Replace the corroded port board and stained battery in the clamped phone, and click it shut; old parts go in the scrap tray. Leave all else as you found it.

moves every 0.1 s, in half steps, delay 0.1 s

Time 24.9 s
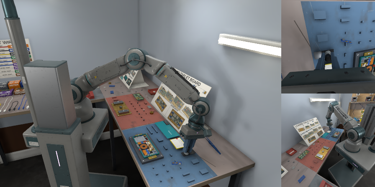C524 R556654427481598492409480464017e498554466

R491482512507500488500
R488470521512500475500
R490474515508500479500
hold
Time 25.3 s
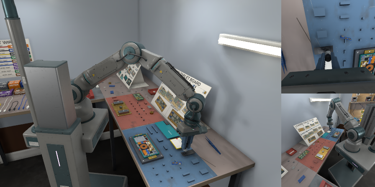C524 R554650429492600497407491463017e493546465

hold
hold
R498498499
hold
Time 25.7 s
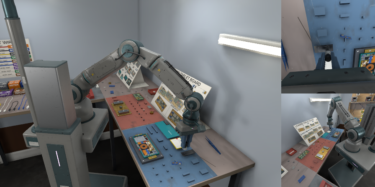C524 R554650430493600498407492463017e492544465

R488492504
R466478511501500498500
R438472522
R411480531501500496500
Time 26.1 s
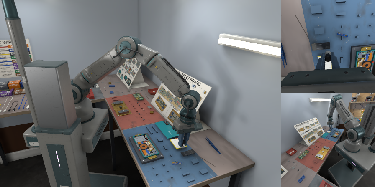C524 R549647431494600498407493463017e489540466

R397490536
R392496536501500498500
R391500538501500498500
R391502538503500497500
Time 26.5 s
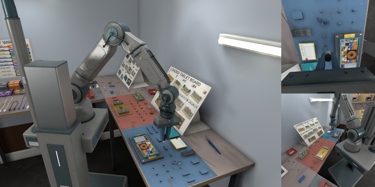C524 R527645438496600498407496463017e476526469

R391502538503500497500
R394506537501500496500
R411514532
R436526521503500499500
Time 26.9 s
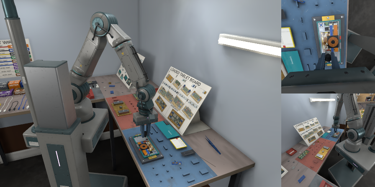C524 R503646446500600499407499463017e460515472

R466530511
R488522504
R497510503
R500506500
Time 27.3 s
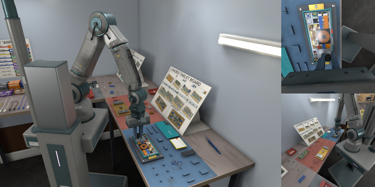C524 R498651448500600500407500463017e460515470

R500508500
hold
hold
R500504500
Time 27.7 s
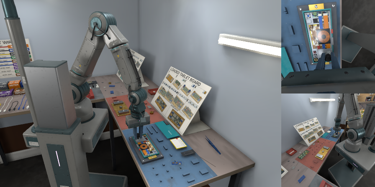C524 R498651448500600501407500463017e461515470

R500500500
R500496500
R500492500
R500488500
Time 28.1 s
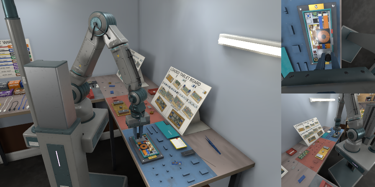C524 R498650448500600500407500463017e460515470

R501486503
R508478507
R514474509
R510482508
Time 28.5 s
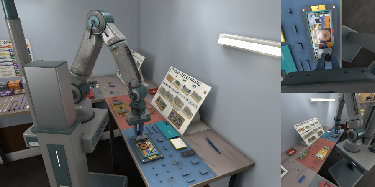C524 R499646449500600500407500463017e457513472

hold
hold
hold
R525498484e516508502
R553496467
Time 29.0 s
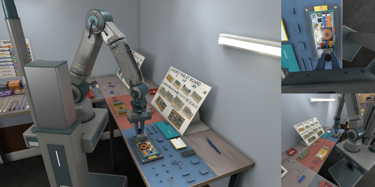C524 R500645449500600500407500463017e458514473

R578498453
R590500444
R596500440
R597500441499500497500
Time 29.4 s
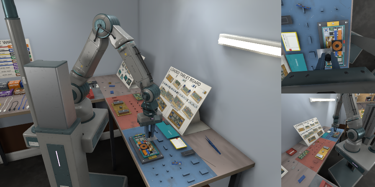C524 R515644441499600501407499463017e466519470

R597498441
R597498441
R597500441
R597504441
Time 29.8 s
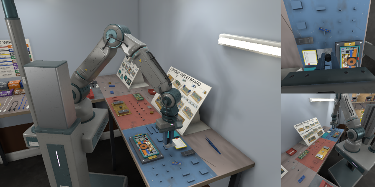C524 R536644428500600500407500463017e478529464

R595512442
R589522446
R564538462
R533546480
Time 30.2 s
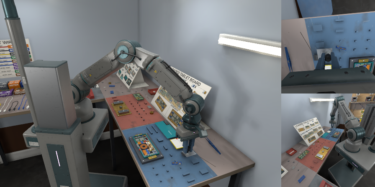C524 R556647416500600501407500463017e490545456

R512534492
R503516497497500501500
R500508500496500511500
R501504503492500521500
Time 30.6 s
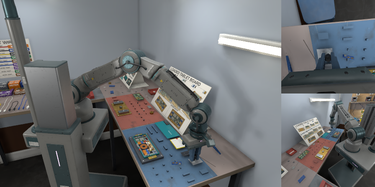C524 R560654413499600500407499463017e495554454

R503502503490500526500
R503506503490500526500
R501510503494500517500
R499512502
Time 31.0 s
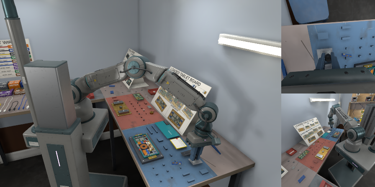C524 R561654414484598494409482464017e500561456

hold
hold
R500502500
R497492501501500498500
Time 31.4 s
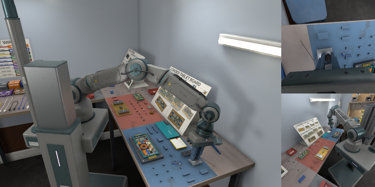C524 R561654414481598493409480464017e501563457

R493478512506500485500
R488468521510500474500e464422510
R489474517508500479500e472442506
hold
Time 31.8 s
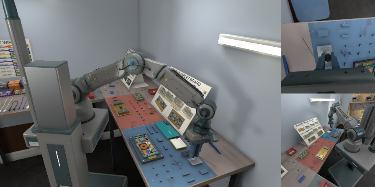C524 R560650416491599496408490463017e496554458

hold
hold
R476482508
R451472516
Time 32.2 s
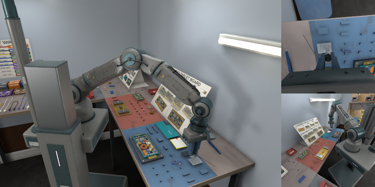C524 R559649417494600498407493463017e494549459

R424474527501500498500
R404486532501500496500
R392494536
R390498535503500497500
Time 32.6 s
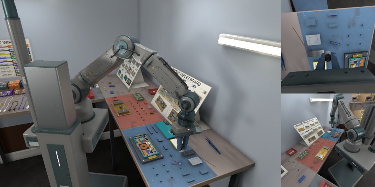C524 R545645421496600498407495463017e485537462

R392500536
R392502536503500499500
R392504536501500498500
R397510534501500496500
